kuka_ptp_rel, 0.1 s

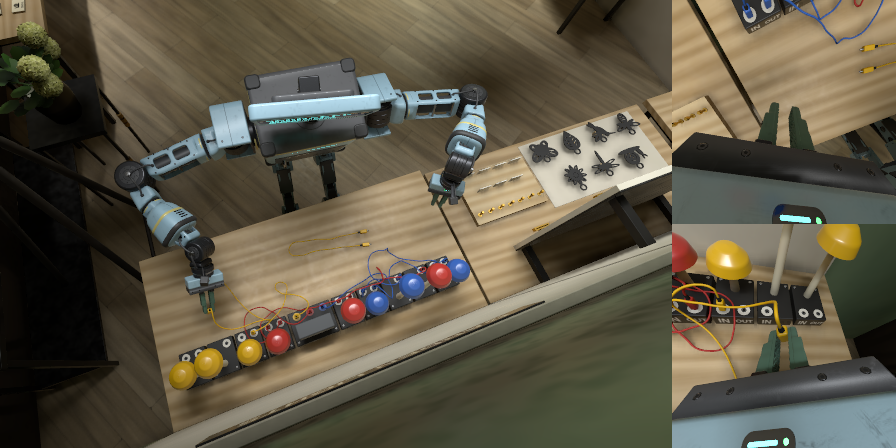R joints 98 83 -84 118 31 -49 40, 558 -459 940, 80 -14 -59, 13 -91 40, 13. L joints 126 86 -87 125 96 -89 8, 401 396 1004, 17 -9 -98, -52 -86 -1, 16. Torso joints 409. Base. Camera 813 -148 2208, -33 13 -94, 26 97 5

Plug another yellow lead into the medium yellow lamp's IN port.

R: PTP_REL {A1 -1.66, A2 -2.43, A3 1.48, A4 -6.66, A5 4.77, A6 4.01, A7 -2.87}
R: GRIP(0.0)
L: PTP_REL {A1 -0.19, A2 -0.02, A3 -0.16, A4 -0.02, A5 -0.14, A6 0.19, A7 -0.01}
SET_torso({t1 1.1})
